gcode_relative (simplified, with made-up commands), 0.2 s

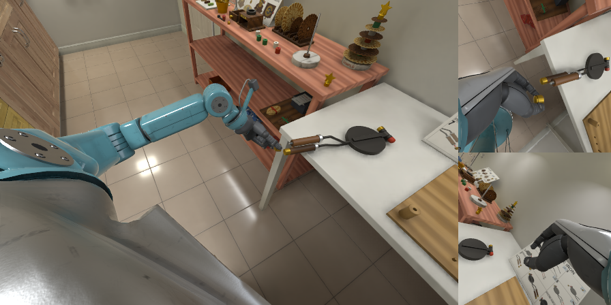R 624 -241 290, 49 11 -87, 84 19 50, 12, tips 15 28 124, 15 67 126, 6 44 74. L 505 155 87, 11 -95 -30, -40 -32 86, 8, tips 15 -31 124, 16 -63 126, 6 -45 63. Base. Head 38 52. Camera 140 46 521, 48 38 -79, 62 -79 0

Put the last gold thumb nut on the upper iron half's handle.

T1 G91 G1 X0.0 Y0.0 Z0.0 A0.0 B0.0 C0.0 S12.3
T2 G91 G1 X7.4 Y9.2 Z-4.8 A-0.2 B0.5 C5.7 S0.0
